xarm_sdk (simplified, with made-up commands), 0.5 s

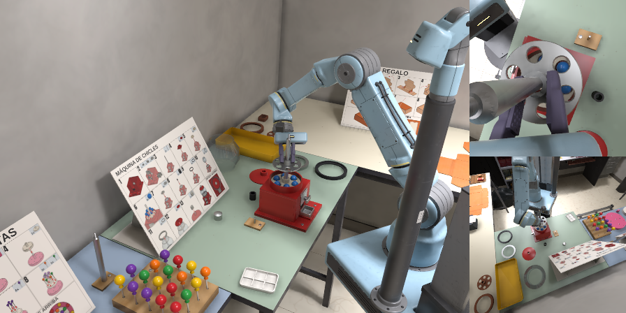R 439 230 202, -61 25 -75, 37 93 1, 24. Base. Camera -616 843 918, 80 -33 -50, -38 -92 0
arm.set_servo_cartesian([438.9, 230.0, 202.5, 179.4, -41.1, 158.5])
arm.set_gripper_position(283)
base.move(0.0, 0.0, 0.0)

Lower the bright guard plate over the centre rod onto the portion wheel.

arm.set_servo_cartesian([439.1, 230.4, 154.3, 179.5, -41.0, 158.4])
arm.set_gripper_position(0)
